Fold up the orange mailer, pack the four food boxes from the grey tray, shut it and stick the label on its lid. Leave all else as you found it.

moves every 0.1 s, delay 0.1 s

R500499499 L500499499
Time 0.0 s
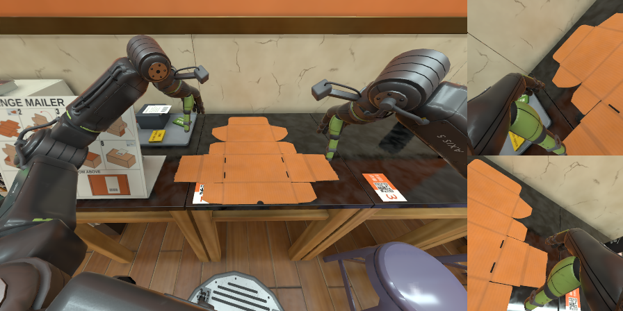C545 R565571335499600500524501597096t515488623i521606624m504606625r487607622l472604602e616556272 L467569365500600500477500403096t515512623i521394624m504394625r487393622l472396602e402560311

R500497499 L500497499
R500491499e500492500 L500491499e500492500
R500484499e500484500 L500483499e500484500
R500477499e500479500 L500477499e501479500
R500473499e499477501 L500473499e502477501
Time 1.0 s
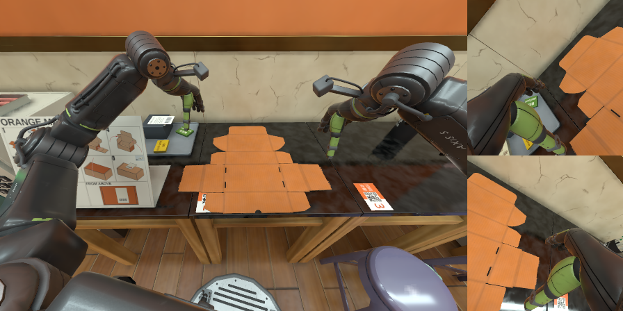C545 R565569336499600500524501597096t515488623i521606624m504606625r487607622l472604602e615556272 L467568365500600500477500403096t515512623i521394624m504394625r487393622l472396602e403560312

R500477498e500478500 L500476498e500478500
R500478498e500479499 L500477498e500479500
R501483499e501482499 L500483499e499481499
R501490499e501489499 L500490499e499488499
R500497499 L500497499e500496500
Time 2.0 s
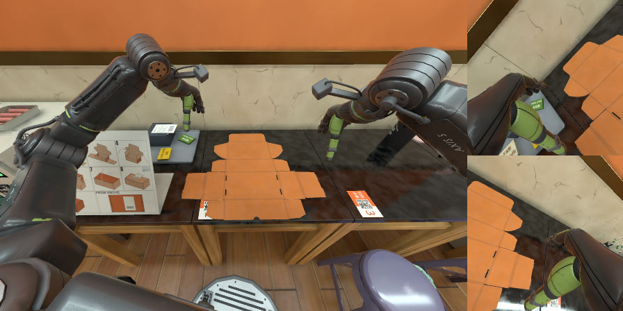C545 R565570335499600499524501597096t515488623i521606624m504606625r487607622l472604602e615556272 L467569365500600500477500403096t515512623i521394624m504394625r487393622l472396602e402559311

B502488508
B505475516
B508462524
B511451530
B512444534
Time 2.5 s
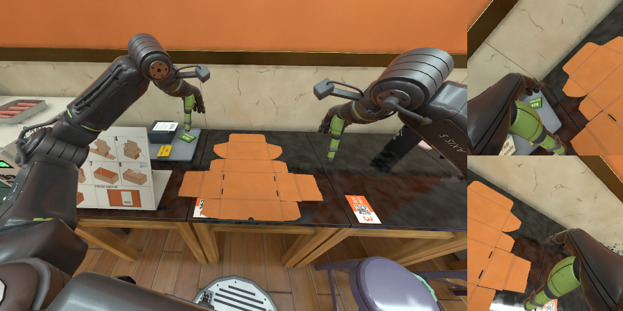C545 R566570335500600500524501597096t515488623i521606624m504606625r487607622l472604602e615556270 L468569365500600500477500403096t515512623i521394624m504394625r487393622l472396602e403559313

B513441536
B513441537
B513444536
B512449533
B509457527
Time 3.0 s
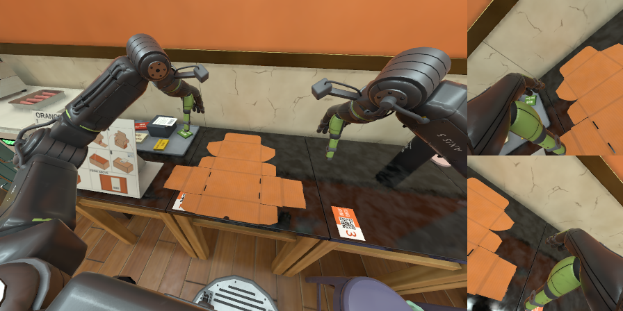C545 R565570336499600499524501597096t515488623i521606624m504606625r487607622l472604602e613556271 L467569365500600500477500403096t515512623i521394624m504394625r487393622l472396602e400559313

B506468520
B504481512
hold
hold
hold
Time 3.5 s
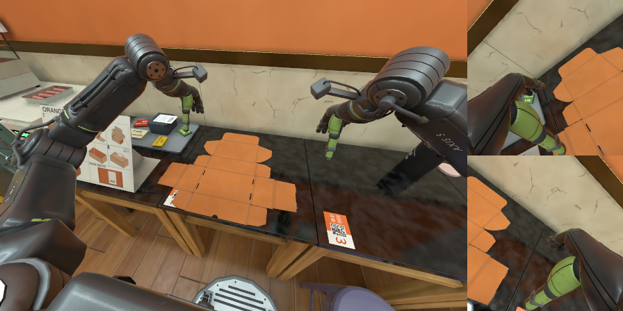C545 R564570335499600499524501597096t515488623i521606624m504606625r487607622l472604602e615556273 L466569365500600500477500403096t515512623i521394624m504394625r487393622l472396602e401559311

hold
hold
hold
hold
hold
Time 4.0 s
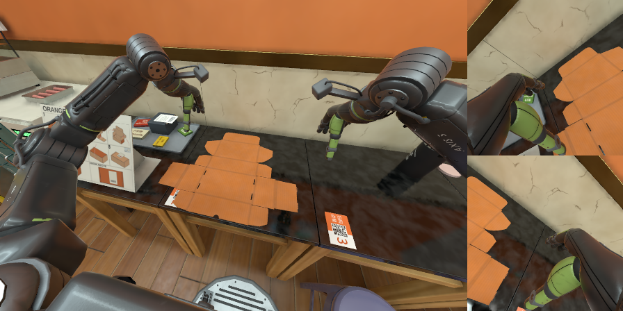C545 R565570335499600499524501597096t515488623i521606624m504606625r487607622l472604602e615556272 L467569365500600500477500403096t515512623i521394624m504394625r487393622l472396602e402559311

hold
Lm500503500
Li498500500m500520498r500513502l500503502
Li496500500m500547483r500546492l502524507
Li495500500m502556459r502561468l506556494
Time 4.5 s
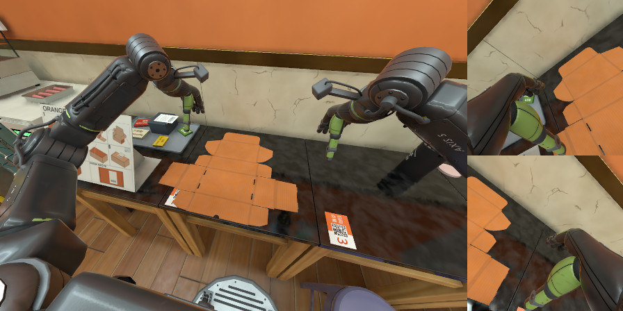C545 R565570335499600499524501597096t515488623i521606624m504606625r487607622l472604602e615556272 L467569365500600500477500403096t515512623i520394624m504406624r487401623l472398603e402559311

Lm502540454r503550450l507561465
Li498500500m502516467r502522454l505538452
Lr501505475
Lm500501495r500500491l500499486
Lm500500498r500500497l500500496
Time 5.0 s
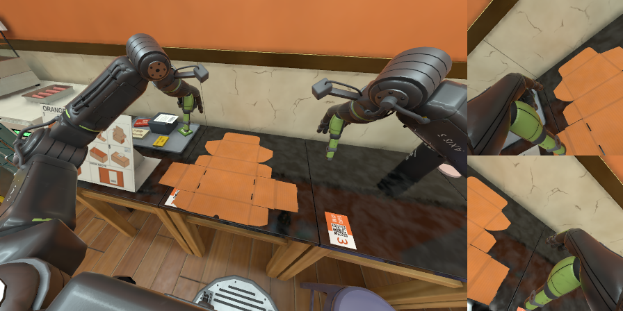C545 R565570335499600499524501597096t515488623i521606624m504606625r487607622l472604602e615556272 L467569365500600500477500403072t515512623i516395624m506456576r490460568l479461562e402559311

Rm500497500 Lm500500499l500500498
Ri498500500m500480498r500487501l500497502
Ri496500500m501453483r500460494l502476507
Ri495500500m502444459r502439468l506444494
Rm502460454r503448451l507439465
Ri498500500m501484467r502475452l504461454
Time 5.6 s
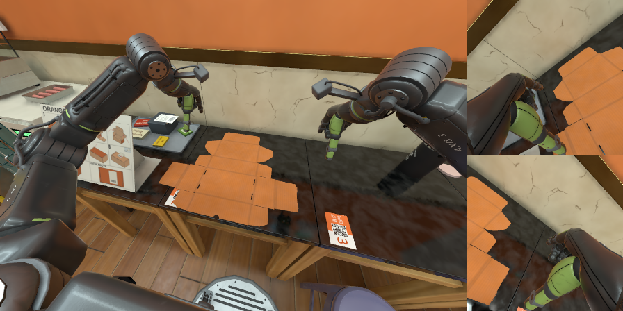C545 R565570335499600499524501597080t515488623i517606624m505560608r487565614l474577609e615556272 L467569365500600500477500403072t515512623i516395624m506456574r490460566l478461560e402559311

Rm501497486r501495473l502490464
Rl500500488
Rt500502501i499498501l501501494 Lt500498501i500502501
R486504496498499508500t500512501i500489501 L499503496500502500500t500488501i500511501
R466510491495497520500i500488501 L496509493501505499500
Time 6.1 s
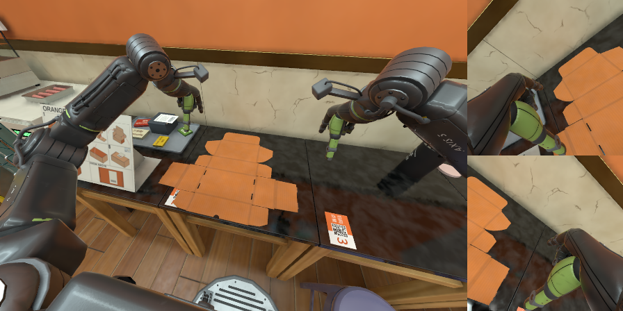C545 R565570335499600499524501597071t515488623i515605624m506544575r490540566l478538562e615556272 L467569365500600500477500403071t515512623i516395624m506456574r490460566l478461560e402559311

R449511484492496530500t500513501i500488499 L492516490502508498500t500487501i500513498
R440508477488497537500i500488489 L490520488502511498500i499513489
R438501472483499541500t500503498i501486483 L489522487502512498500t500497498i500515483
R442493469480501541500t500506493i501489484 L490523486502512498500t500494493i501511485
R449485469477503540500t500510486i501491492 L490523486502512498500t500490486i501510493
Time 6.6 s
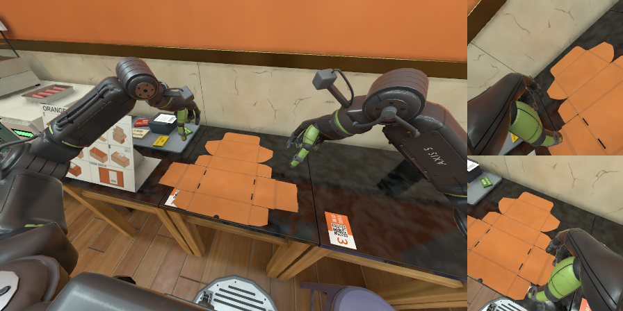C545 R536574326446582481512529595044t515503625i516581616m506544575r490540566l479539559e612569274 L463578360503600503461503408044t515497625i515419615m506456574r490460566l478461560e393564302

R456479470474504538500t501511483i501490498 L490523486502512498500t500489483i501510498
R464474474472504536500t500510487i501488500 L490522487502512498500t501490488i502511500
R471470478470505534500t501510494i501495500 L490523487502512498500t501490494i501505500
R478467482468506532500t501510498i500496500 L490523487502511498500t501489498i500504500
R484466486466506531500t500505500m500500499 L490523486502511498500i500501500
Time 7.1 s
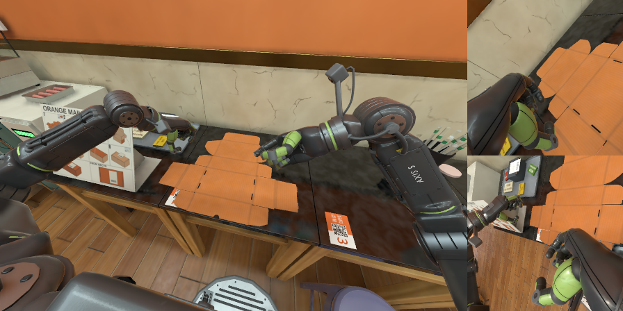C545 R512560311408514464483570570021t516519607i517566608m506544575r490540566l479539559e606585274 L458591353507600506442508419021t516481607i518433608m506456574r490460566l478461560e381565288

R490467493465505529500t500503499i501493497m500500498r500500498l500500499 L490523486502512498500t500497498i501507497m500500499r500499498l501500499
R495468498464505528500t500501500i500499500m499500500r500500499l500500501 L490523487502512498500t501500500i500501500m500500501r500499500l501500500
R500471503463505526500t501503500m500500501r500500501 L490523487502512498500t501499500
R504475507463505525500t501504500m500500501r500500501l500500501 L490523487502512498500t500497501m500500501r500500501
R507479512462504524500t501505498i501495498m500500499r500500499l500500499e493517492 L490523487502511499500t500497499i501504499m500500499r500500499
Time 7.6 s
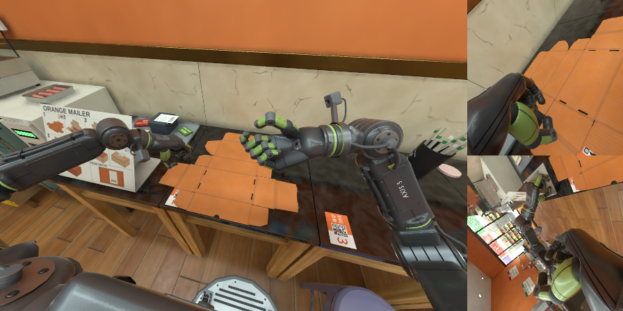C545 R507540310416447489446581521013t517526606i518564607m506544574r490540566l479539560e601596271 L452605347512599507426514435013t517474606i518436607m506457574r490459566l479461560e375560276

R509484515461503523500t500499500i500501500m500500499r500500499l500500499e495513492 L491523487502511499500t500501500i500500499m500500499r500501500
R511490518460503522500t500501500i500501500m499500500r500501500e501508490 L491524488502511498500t500499500i500499500
R513495520460503521500t500500501m500500501r500500501 L491524488502511498500
R512500519464502519500 L493525488502510499500m500500501
R510504517469502516500 L493525489502509499500
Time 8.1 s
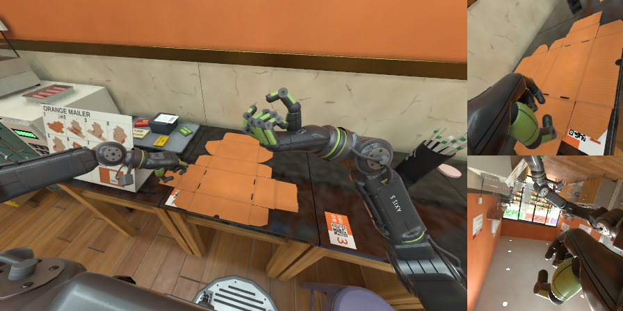C545 R513532321446428544416548475010t517529606i518564607m506544574r490540566l478539559e601602266 L447618340517598508414519452010t517471606i518435607m506457574r490460566l479461560e373557271

R508504511479501510500 L494526491501508499500
R504502503492500504500 L496526493501506500500
R501500500 L499522495501504500500
R500499499500500500500 L501516497
L501508498
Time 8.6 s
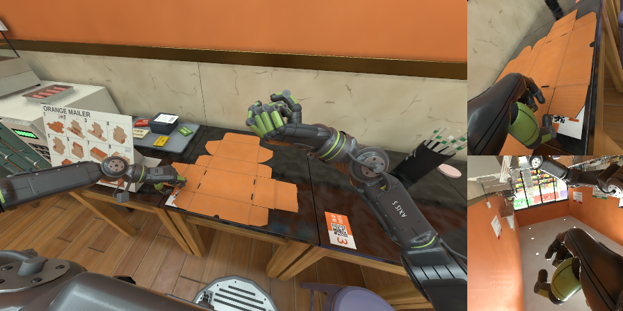C545 R516534328458438566409524465010t518529606i518565607m506544574r490540566l478539559e605600264 L445632336520598508409521464010t517471606i518435608m506457575r490460566l479461560e373560271

L501502499
hold
hold
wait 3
R502499498 L501497499
hold
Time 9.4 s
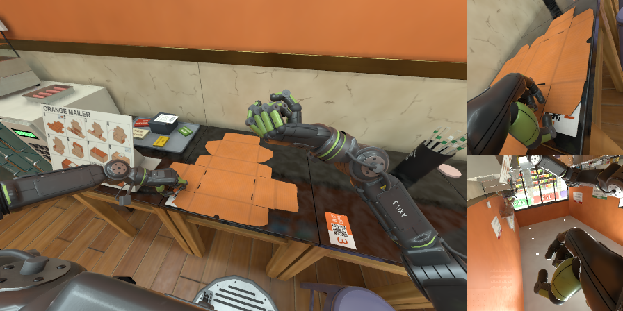C545 R516534328458438566409524465010t518529606i518565607m506544574r490540566l478539559e605599264 L445635336520598508409521464010t517471606i518435608m506457575r490460566l479461560e373561272

hold
L501499499
hold
R507492502500503504500
R526473512502511518500
R545457519504519531500
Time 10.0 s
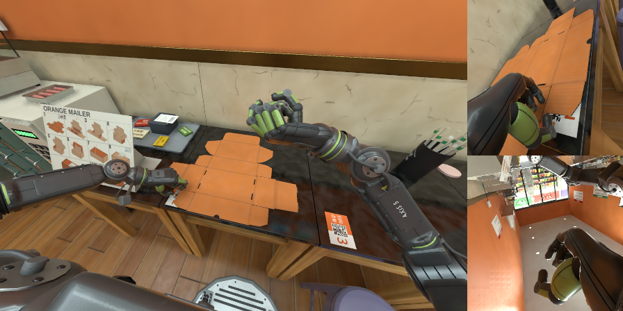C545 R518533328461437567408522467010t518529606i518565607m506544574r490540566l478539559e605599264 L445634336519598508409521464010t517471606i518435608m506457575r490460566l479461560e373561272

R558457518504521536500
R557469514500517535500e507492500
R537497516486504531500
R516522519474491527500
R505536520469486524500
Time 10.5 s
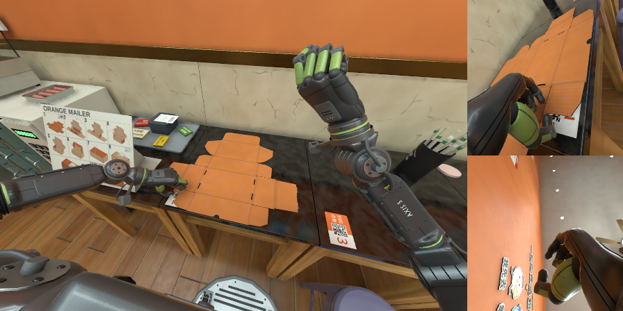C545 R544517338520435574407465494010t518529606i518565607m506544574r490540566l478539559e608597263 L445634336520598508409521464010t517471606i518435608m506457575r490460566l479461560e373561272

R501544519466486522500
R498551516464488520500
R495557512463490518500
R492561507462492515500e512486496
R491563500462493513500e513484496
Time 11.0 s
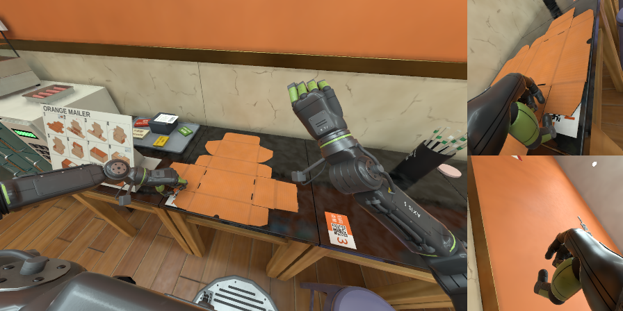C545 R544546349514501599429430510010t518529606i518565607m506544574r490540566l478539559e613593260 L445634336519598508409521464010t517471606i518435608m506457575r490460566l479461560e373561272

R490564492462493511500
R489563484463494509500
R489560477463494507500
R489559470463494506500
R490554463464494504500
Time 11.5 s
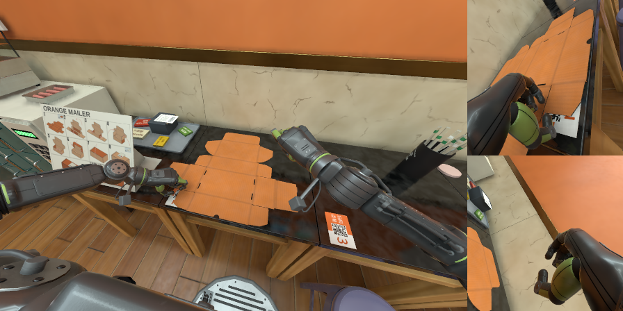C545 R537587341495570571440441554010t518529606i518565607m506544574r490540566l478539559e619586257 L445634336520598508409521464010t517471606i518435608m506457575r490460566l479461560e373561272

R491550456464494503500
R492545451464494502500
R494546454469494501500
R497554474483497501500e500511490
R498558492 L501499499
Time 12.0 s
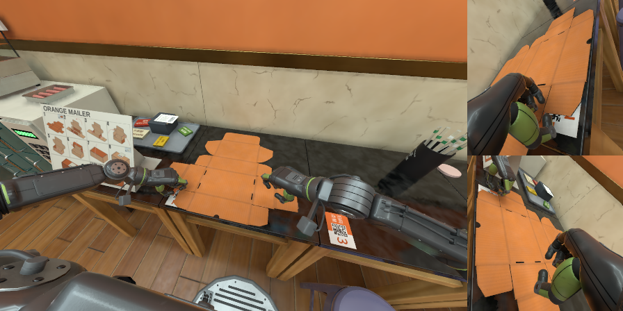C545 R532612317487597520436476573010t518529606i518565607m506544574r490540566l478539559e621584255 L445634336520598508409521464010t517471606i518435608m506457575r490460566l479461560e373561272

R499549499
R499531500
R499514500
hold
R501499499
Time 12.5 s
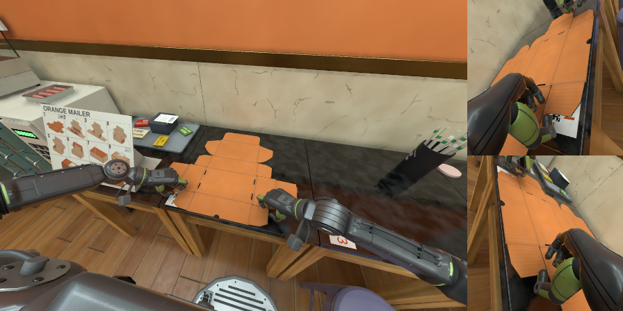C545 R531634315486598516435479573010t518529606i518565607m506544574r490540566l478539559e619592250 L445634336519598508409521464010t517471606i518435608m506457575r490460566l479461560e373561272

hold
R502503500 L501501499
R504514501 L501509497
R504521502 L503514496
R499514502 L506509497
R494504502 L508503497
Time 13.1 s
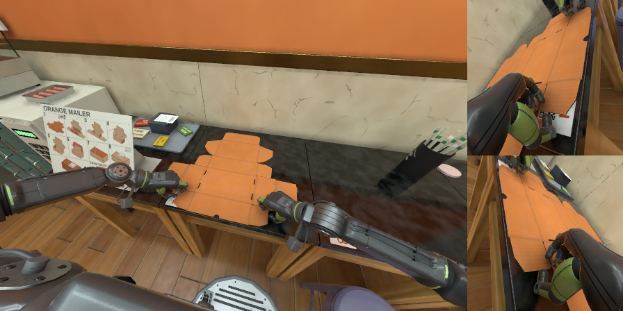C545 R532640316486598516435479573010t518529606i518565607m506544574r490540566l478539559e618594249 L445638336520598508409521464010t517471606i518435608m506457575r490460566l479461560e374563272

R493503502 L509502498
R493500503 L509500498
R493496503 L509496498499501499500t503499500
R493492502t504502499 L509492498t504498500
R492487501 L509487498t506497498
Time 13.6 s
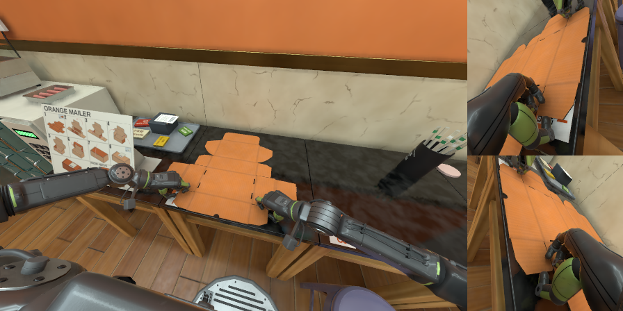C545 R531639317488598515435480574012t514527607i518565607m506544574r490540566l478539559e617595251 L447637335518598508409520464012t514473608i518435608m506457575r490460566l479461560e374563273

R490482501t506504497 L511482497t506495497
R486479501t506506496 L515479495t507493496
R480478502t507507496 L521480493t508492495
R474481504 L526484492t508491495
R471488505t509507498 L530490492499500498500t508491496
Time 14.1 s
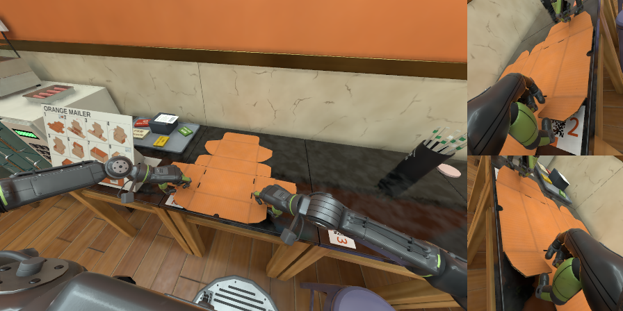C545 R526629319487598516435479573011t514528605i518565607m506544574r490540566l478539559e614593259 L452626335518598508409520465012t515473604i518435608m506457575r490460566l479461560e373560273

R470497506500500501500e479509522 L531497492500500498500t507495500
R470503506501500501500 L530502492501500498500
R472508505501501501500t503497505 L529506492501500498500t502503504
R474508505503501502500t500497502 L527508492501500497500t500503503e507512512
R479514504503500503500t499497502 L523513492502500496500t499504504
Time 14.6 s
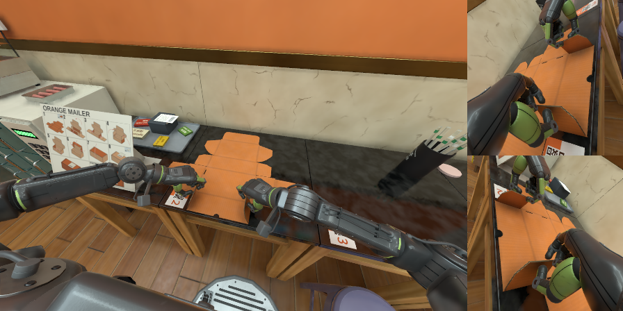C545 R512628321485597517436478573006t522533604i518565607m506544574r490540566l478539559e605598266 L466626330521597508409523465005t523466603i518435608m506457575r490460566l479461560e376566276

R484517503504500504500t499497502 L518517494502500496500t498504504
R489518501504500503500t498497502 L513519495502499496500t497504503
R493516500503500503500t497497502 L507516497502499496500t497503502
R497510500502500502500t497498501 L503510498t497502501
R500498500501500500500t497498501 L501499499500500500500t497502501
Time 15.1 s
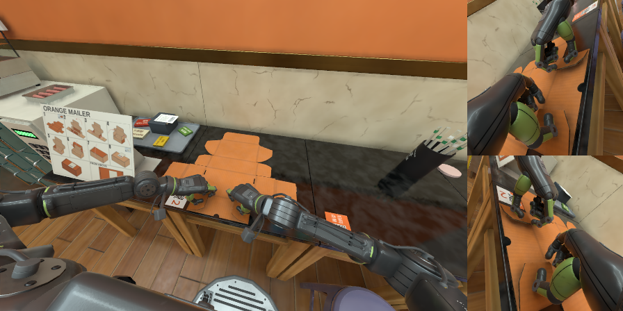C545 R503637323480595522437470572010t520530607i518565607m506544574r490540566l478539559e598606264 L475635328528595511411530465010t520471607i518435608m506457575r490460566l479461560e378573280

R503482500498500497500t498499501 L500482500499501504500
R506466499495496495500 L496465503498504507500
R511462496494488493500t499500500 L490461503498511510500t499500500
R516467493494482490500 L485466502498518511500t500499499
R519478491494478490500t501501499 L483477501499522511500
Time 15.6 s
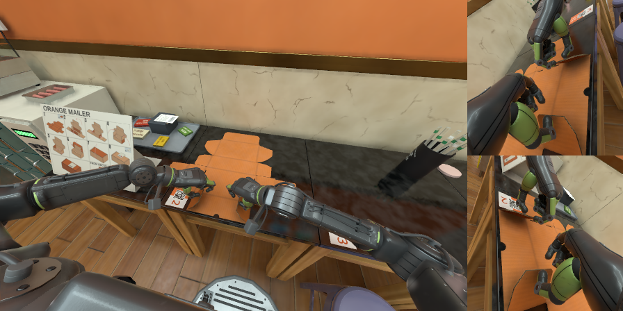C545 R506624322486598514427480565011t517528607i518565607m506544574r490540566l478539559e602592273 L471622329518598506405519475011t517472608i518435608m506457575r490460566l479461560e378568281

R519488492494477491500t501501499 L482487500499524510500t501499499
R519494492495476492500 L482494500499524509500t501499499
R517498492496478493500 L484497500499522508500
R513499494497483495500 L487499500499518507500
R509499496497488497500 L492500500499512504500
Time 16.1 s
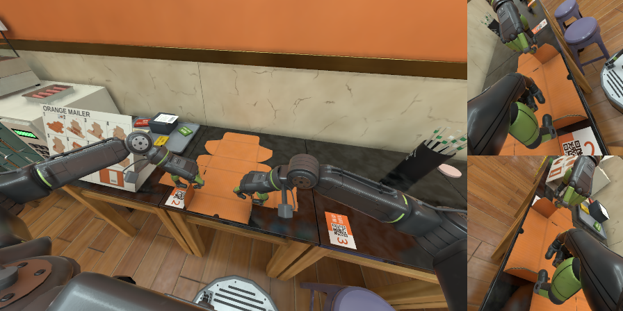C545 R515620318497600503406496534010t518529606i518565607m506544574r490540566l478539559e606580276 L461617329504600501401504513010t517471606i518435608m506457575r490460566l479461560e381569286

L496499500500505502500
hold
R501499498
hold
R500503499 L501504499
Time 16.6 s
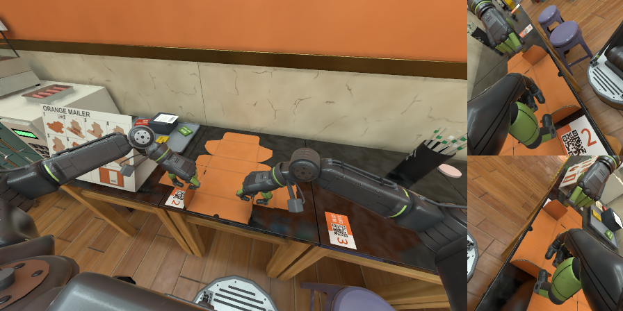C545 R517620317500600500403500524010t518529606i518565607m506544574r490540566l478539559e606579277 L459617329500600500403500524010t518471606i518435608m506457575r490460566l479461560e382570288

R499516500 L500517499
R499528501 L499529499
R499533502 L499534500
R499529501501499500500 L500530500
R500516500 L500516499
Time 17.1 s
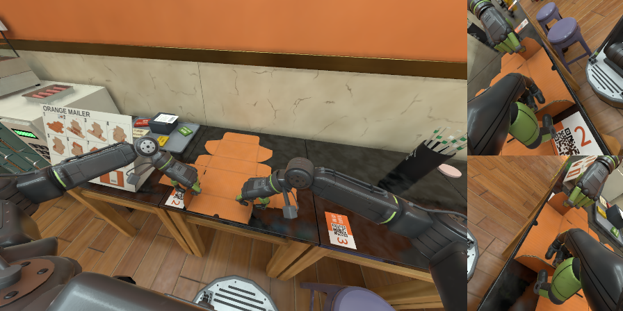C545 R517630317500600499403500524010t518529606i518565607m506544574r490540566l478539559e605584275 L458629330500600500403500524010t518471606i518435608m506457575r490460566l479461560e383573287

hold
hold
Rt500505500i500495500 Lt500496500i500505500
hold
Lt500496500i500505500
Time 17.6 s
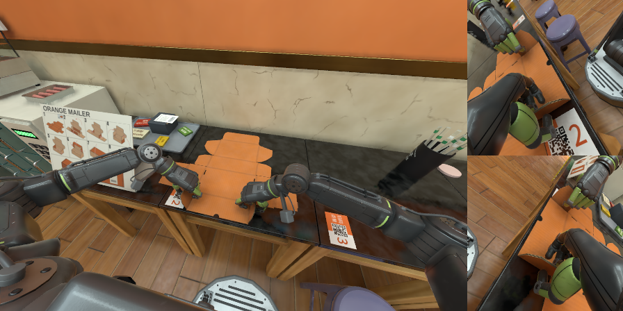C545 R517635318500600500403500523009t518530606i518564608m506544574r490540566l478539559e604586275 L458633330500600500403500524009t518470606i518436608m506457575r490460566l479461560e383575287

Rt500499500i501495500 Li501505500
Rt500497499i501495500 L501499499t500501500i501505500
Lt500503500i501505500
Rt500498500i500495500 Li500505500
Ri500495500 Li500505500
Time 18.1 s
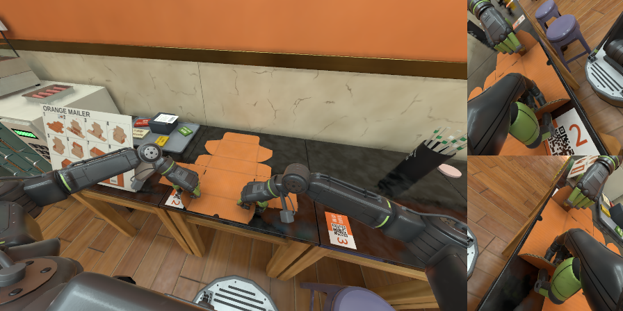C545 R517635318500600500403500523004t518531606i519556608m506544574r490540566l478539559e604586275 L458633330500600500403500524003t518468607i519444608m506457575r490460566l479461560e383575287

Ri500498500 Lt500497499i500502499m500500499
Rt500506499i501497498m500500499r500500499 Lt500499500i500501500
Rt500505500i500498500m499500500r500501500 Lt500495500i500502500
Rt500505500m500500501r500501500 Lt500495500m500500501
Rt500502498i500498499m500500501r500500499 Lt500497500m500500501
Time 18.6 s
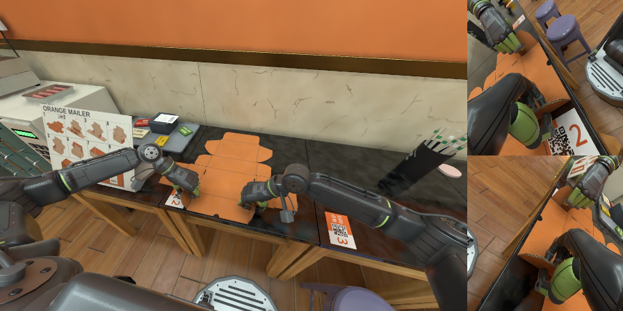C545 R517635318500600500403500523000t518533606i519551607m506543574r490540566l478539559e604586275 L458633330500600500403500524001t517468606i519447608m506457574r490460566l479461560e383575287

Rt501508495i502493495m500500497r500500497l501501498 Lt501495497i501505496m500500499r500499499l500500499
R502499498t502513492i503489491 L503499498t501490494i502510493m500500497r500500497l500500497
R505499497t501514493i502489492r500500497l501501497 L510499496t502485491i503513490
R512499495t501515492i502487492m500500497r500500497 L519499493m500500497r500500497
R524499491500501500500m500500497r500500497l500500498e519493485 L530498490t502484491i503513490m500500497r500500497l501499497
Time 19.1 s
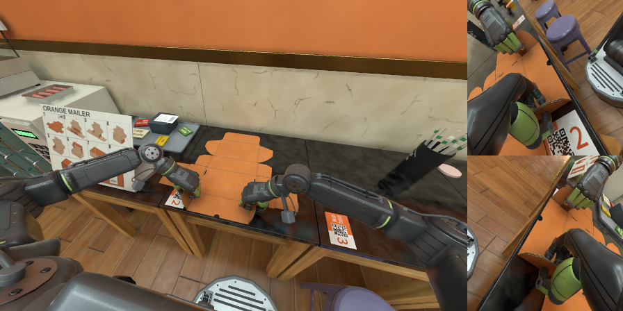C545 R518635317500600500403500523000t518535606i520550606m506543571r490541564l479540557e605586274 L460633329500600500403500524000t518465606i520450607m506457572r490459565l479461558e384575288

R535499487m500500497r500500497l500500498 L539498487i503513491m500500497r500500497e515509516
R544499484m500500497r500500497l500500498 L547498483m500500497r500500497
R549499482 L551498481m500500497r500500497l500500498
R551500481m500500497r500500497l500501498 L553498481
R549500482 L551498482m500500497r500500497l500500498
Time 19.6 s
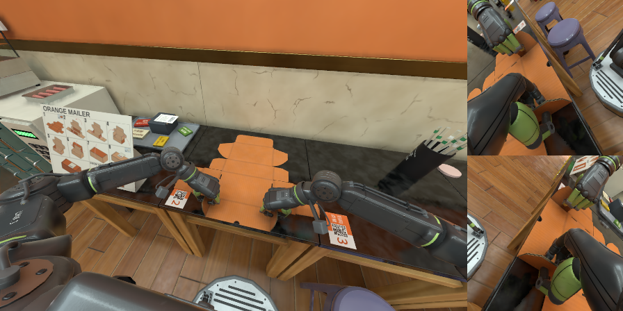C545 R537634310500600500403500523000t518535606i520549607m506544567r490543563l479540554e619582260 L480633322500600500403500524000t518465606i520451607m507456568r490458563l479460555e392581296

R544500484 L545498484
R536500487m500500497r500500497l500501498 L538498486
R524500491 L527499490m500500497r500500497l500499498
R514500494t501511495i502492495m500500498r500500498l500500499 L516499494t501489494i502508494m500500498r500500498l500499499
Rt500503499i500498499m500499501r500499500l500499501 L507499497t500497499i500502499m500501500r500500499l500500501
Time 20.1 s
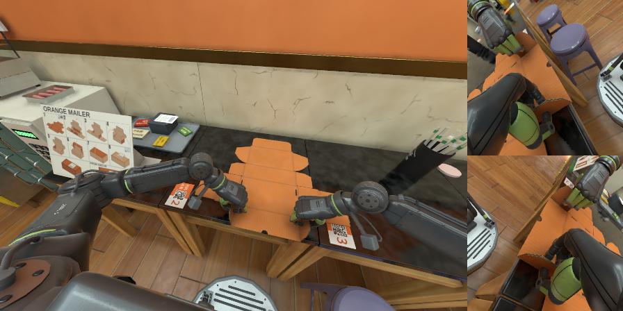C545 R558634303500600500403500523000t518534606i520548607m506545565r490544561l478542552e628577242 L502633315499600500403499524000t518466606i520452607m507456566r490457562l479460552e407589306

R500500498t500499500i500501501r500499501 L502499498500500499500t500501500i500498501m500501501r500501501l500501501
Rt500496501i500504501 L500499499t500504501i499496501
Rt500494499i499509500m500500501l500500501 Lt500506499i499490501m500500501l500500501
Rt499490499i498515500m500501504r500498503l501499504 Lt499510499i498485500m500501503r500501501l501501502
Rt499492500 Lt499510500m500500506l501502503
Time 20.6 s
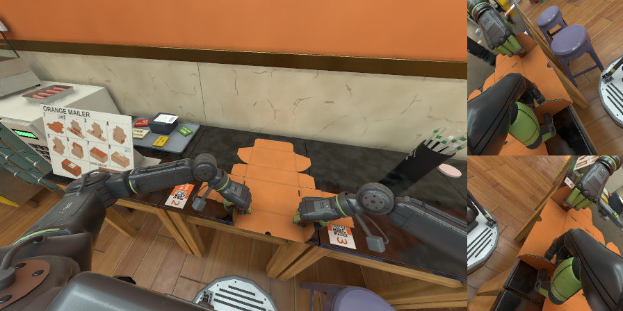C545 R560635302500600500403500523003t518530607i519552608m506544566r490543562l478541553e628576241 L504633314500600500403500524003t518470607i519448608m507456567r490457563l478460553e409590306

Rt500499500m500501504r500498503l500500503 Lt499502500r500501501l501502503
R500495500t500506499m500500502l500500502 L499495500t500494500m500500504r500501501l500500502
R501482500m500500502 L498482500r500501501l500500502
R504469503t500503500m500500502r500499501l500500502 L497469505500499499500m500500502r500501501
R512462513501501503500m500500502 L495462518499499497500r500501501l500500502
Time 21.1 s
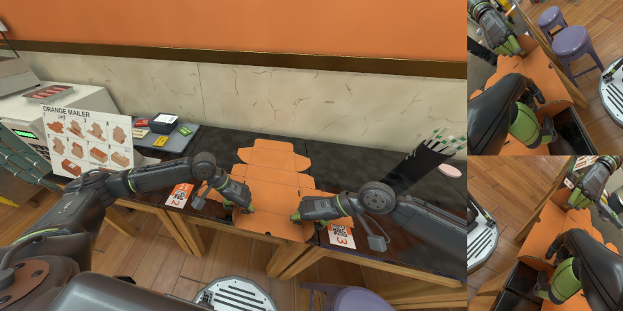C545 R560632302500600500403500524011t517528606i518565608m506545571r490541565l478540557e629575240 L503630314500600500403500524011t517473607i517435608m507457573r490459564l479462557e408589307

R521465525501501506500 L492465532499499495500r500501501e494483505
R529477536502501508500m500499501e499495509 L490477545498499492500e495489502
R532491542502501509500m500499501l501499501e496501514 L489491552498499491500r500500501l500499501
R534499545502502508500 L489500556498498491500
R531504547502502507500m500500501 L492505555498498492500
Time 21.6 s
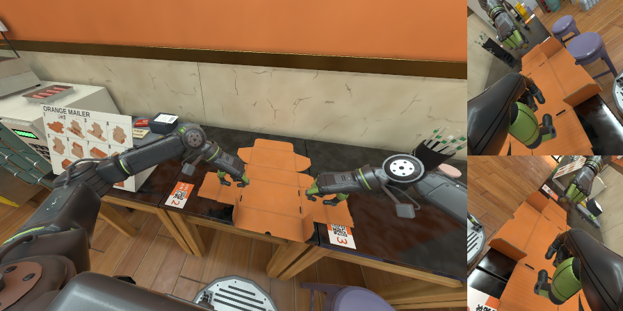C545 R572618317488599503404488525010t517529606i518565608m506544573r490540566l478540559e629572244 L500616333511599497403512522010t518471607i517435608m507456574r490460566l478462559e407582309

R527510547502501505500m500500501 L497511553499499495500
R522517547 L502518551500500498500
R517527544501501500500 L505528545
R510533535 L505533535
R504532519500500499500 L504531518
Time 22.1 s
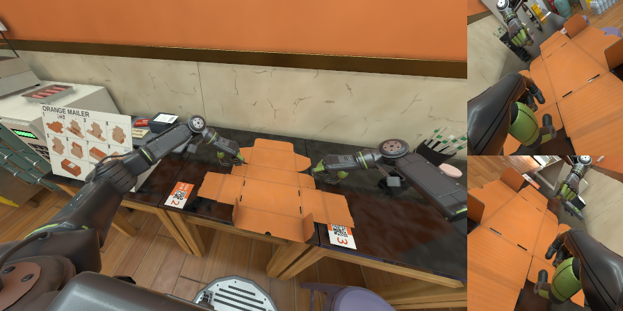C545 R585625342479598505406479527010t517529606i518565608m506544574r490540566l479539560e617578263 L499624361520598495404521520010t518471607i517435608m507456574r490460566l478461559e421586314

R500523505e487507512 L502523504
R499512499e495502504 L500512499
hold
L500499499
hold
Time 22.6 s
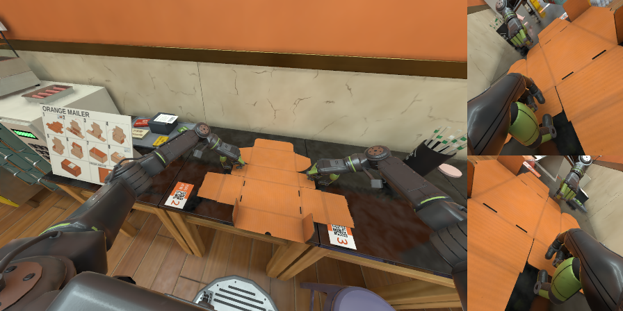C545 R587636347480598505406479526010t517529606i518565608m506544574r490540566l479539560e611581270 L501634366520598495404521520010t518471607i517435608m507456574r490460566l478461559e428589315

hold
hold
R499498499 L499499499
R498498499
hold
L499499499
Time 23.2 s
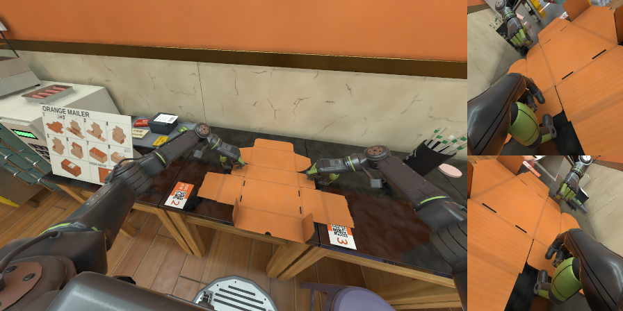C545 R586636347480598505406479527010t517529606i518565608m506544574r490540566l479539560e611581269 L501634366520598496404520520010t518471607i517435608m507456574r490460566l478461559e428589315

hold
hold
R498505499 L499504500500499499500
R496514500500499500500 L498512500
R493513501 L500512499500499500500
R491505502 L505505498
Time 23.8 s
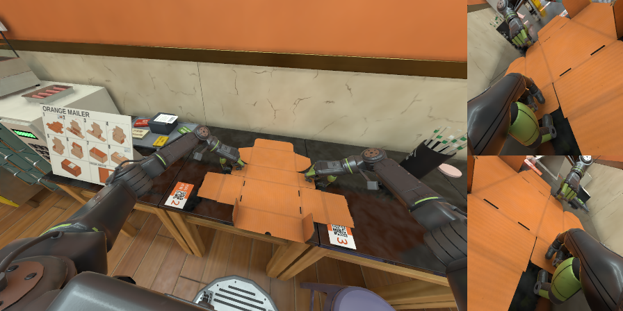C545 R585639348480598505406479526010t518529606i518565608m506544574r490540566l479539560e610583270 L500637367521598496404521519010t518470606i517435608m507456574r490460566l478461559e428590315

R491503501 L508503497
R492502500t500501500 L508501498e504498502
R491499500t500501500 L508498498
R491495500 L508494497
R491489500t500503499 L508489496t499497499
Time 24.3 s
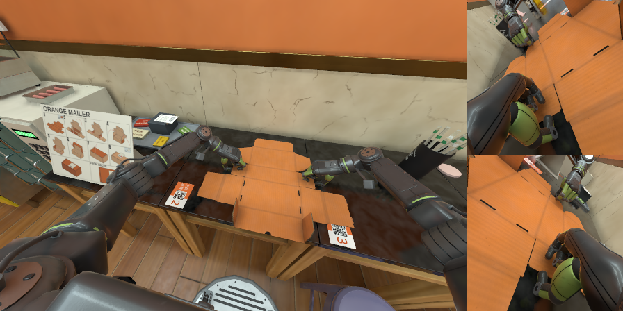C545 R584639349481598505406480526012t517527608i518565608m506544574r490540566l479539560e609583271 L502637367519598496404520518012t519473608i517435608m507456574r490460566l478461559e429590315

R490484500 L508484496t498496497
R486480501501499501500t500506496 L512480495t498494496
R481478502t500507496 L517478494t498493495
R475479504t500509495 L523479493t499491495
R470485505t501510495e496495507 L528484492t499490495
